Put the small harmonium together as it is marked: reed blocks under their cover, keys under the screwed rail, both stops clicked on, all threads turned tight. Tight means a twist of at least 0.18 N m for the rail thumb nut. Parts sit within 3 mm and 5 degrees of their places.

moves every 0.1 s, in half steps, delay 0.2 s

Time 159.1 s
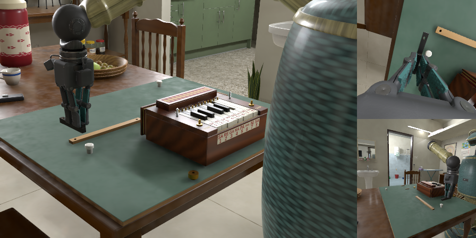C521 R441594491500600500566500576011e537490539

R616472548
R616472549
R616474549499502497500
R615472547
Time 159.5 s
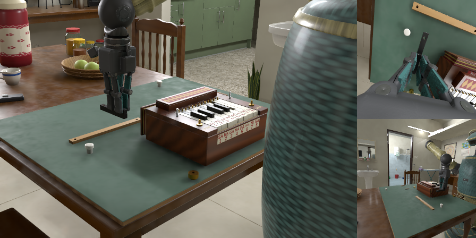C521 R466588501500600499566500575011e560483550

R616472548499502494500
R618472550
R616472548e635510530
R616472548499502497500
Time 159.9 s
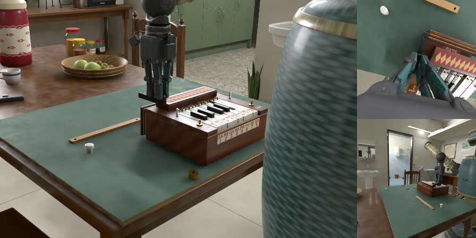C521 R490582512501600499567500574011e587479558

R615472547
R616474548
R615490547
R608510546500502496500e627558510
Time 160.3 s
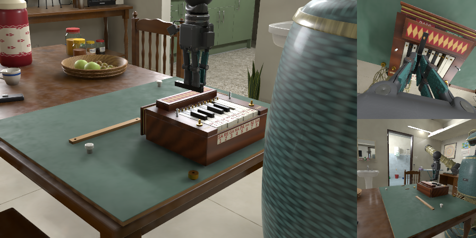C521 R515576522501600498568500574011e618482564

R577540533e581556514
R543562518e534542514
R517558506e507524512
R506536502e498512506
